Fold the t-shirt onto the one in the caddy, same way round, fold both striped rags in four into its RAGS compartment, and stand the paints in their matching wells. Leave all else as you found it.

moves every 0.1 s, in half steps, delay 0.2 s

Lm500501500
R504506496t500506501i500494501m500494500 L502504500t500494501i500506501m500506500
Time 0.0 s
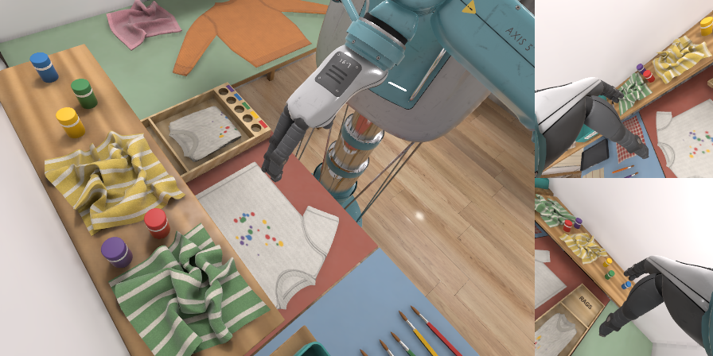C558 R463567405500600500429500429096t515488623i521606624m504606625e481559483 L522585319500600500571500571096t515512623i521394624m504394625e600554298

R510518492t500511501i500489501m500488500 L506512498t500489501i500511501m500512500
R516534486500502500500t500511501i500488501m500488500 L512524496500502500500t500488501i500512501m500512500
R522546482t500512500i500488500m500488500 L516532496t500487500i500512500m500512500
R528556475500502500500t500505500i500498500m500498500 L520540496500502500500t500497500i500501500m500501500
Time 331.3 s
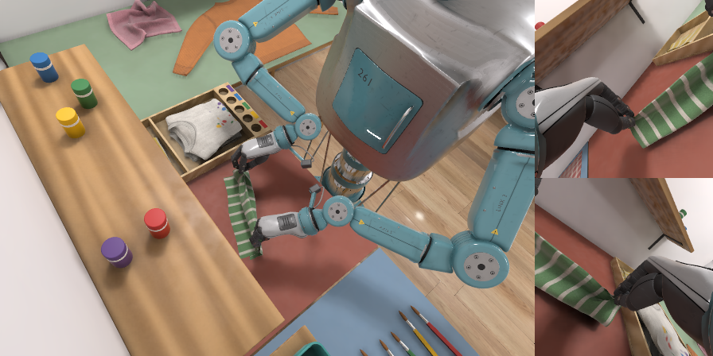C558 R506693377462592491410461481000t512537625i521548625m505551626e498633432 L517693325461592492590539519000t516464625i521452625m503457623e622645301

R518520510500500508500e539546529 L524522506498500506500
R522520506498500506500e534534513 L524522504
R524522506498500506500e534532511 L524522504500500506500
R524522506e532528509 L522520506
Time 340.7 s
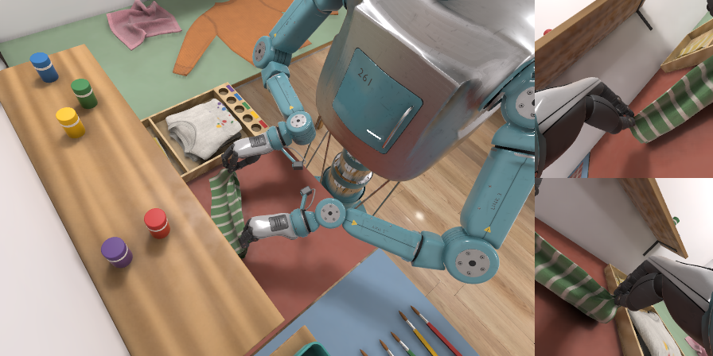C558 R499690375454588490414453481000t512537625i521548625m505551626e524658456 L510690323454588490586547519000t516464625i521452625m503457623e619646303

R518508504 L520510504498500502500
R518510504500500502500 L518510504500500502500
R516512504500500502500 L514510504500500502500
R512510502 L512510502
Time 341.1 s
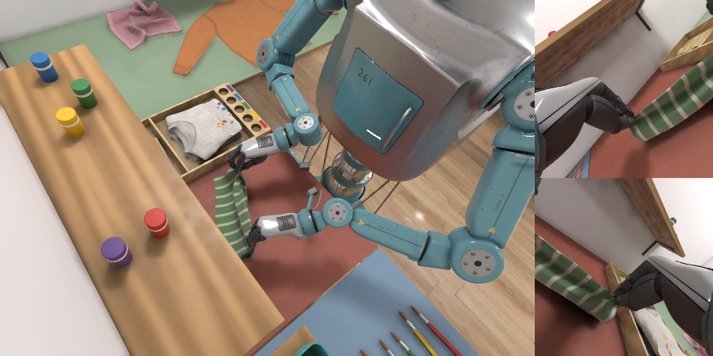C558 R503692376453588490414452482000t512537625i521548625m505551626e527660456 L514692324452587490585549518000t516464625i521452625m503457623e624648304

R508506502 L508508502
R504504502 L504504500
hold
hold
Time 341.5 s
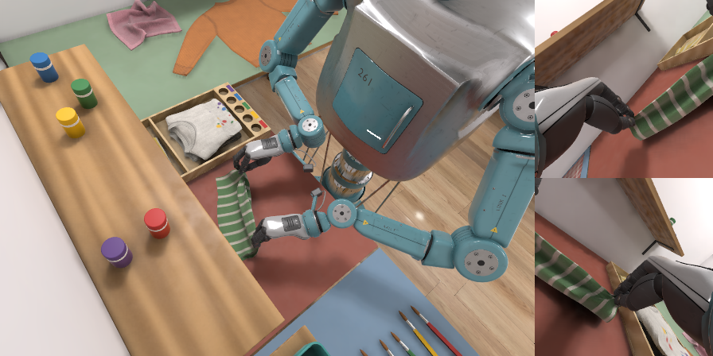C558 R506693377452587490415451482000t512537625i521548625m505551626e529661457 L517694325452587490585549518000t516464625i521452625m503457623e626649305

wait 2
R502502500e494498498 L504504502
R506506500 L506506502
R508508502500500502500 L510508502500500502500
R512510502 L512510502
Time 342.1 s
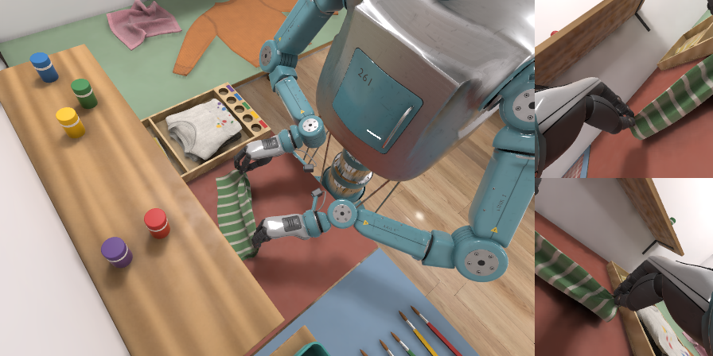C558 R506694377452587490415451482000t512537625i521548625m505551626e529660456 L517694325452587490585549518000t516464625i521452625m503457623e627649305

R516512504 L516514504
R516514504 L516514504
R516516504 L516514504
R516516504 L518514504
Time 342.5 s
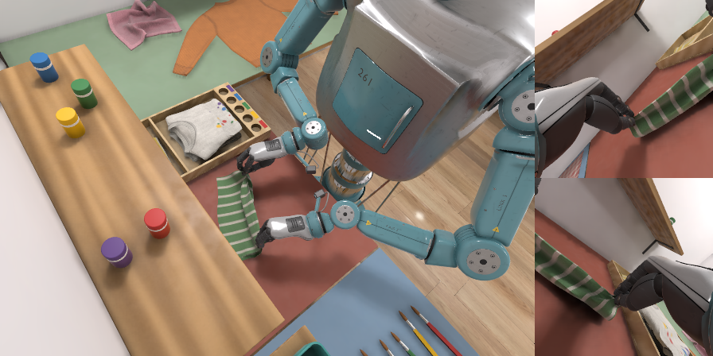C558 R509696377451587490415450482000t512537625i521548625m505551626e530661456 L520696326451587490585550518000t516464625i521452625m503457623e630650306

R518514504500500502500 L518514504500500502500
R518514504 L518516506
R518516504 L518516504
R518514504 L518514504
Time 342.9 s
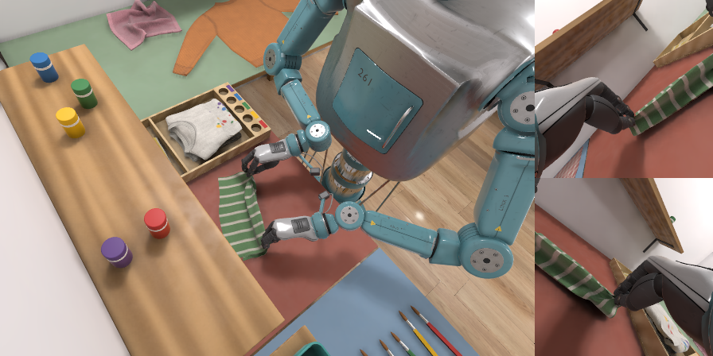C558 R512699378451586490416450482000t512537625i521548625m505551626e533662456 L523699326451586490584550518000t516464625i521452625m503457623e633652308

R518514504500500502500 L518514504498500502500
R518514504 L518514504
R520512504498500502500 L518514504500500502500e514500504
R520512504 L518512504
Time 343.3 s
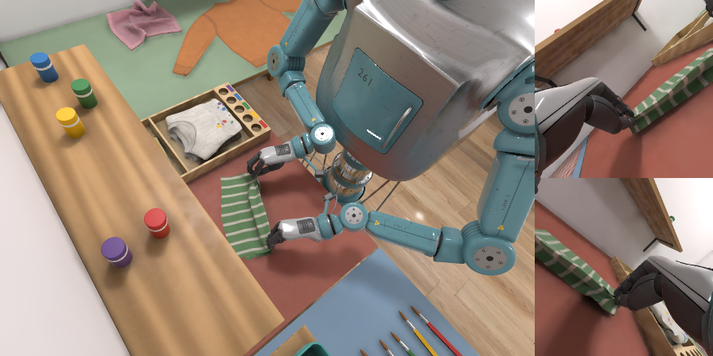C558 R516702379450586490416449482000t512537625i521548625m505551626e536663456 L527702327450586489584551518000t516464625i521452625m503457623e637653310

R520512504 L520512504500500502500
R520512506500500502500 L520510506
R518510506 L518508506
R516508504 L516508504
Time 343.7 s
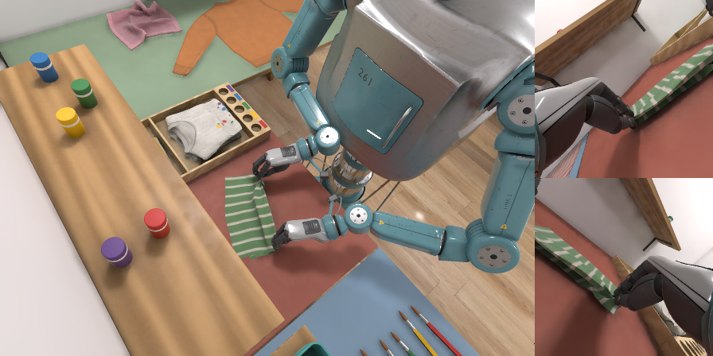C558 R520705380449585489416448482000t512537625i521548625m505551626e539664456 L531705328449585489583552518000t516464625i521451625m503457623e640653311

R512506502 L514506502500500502500
R510504502 L510506502
hold
hold
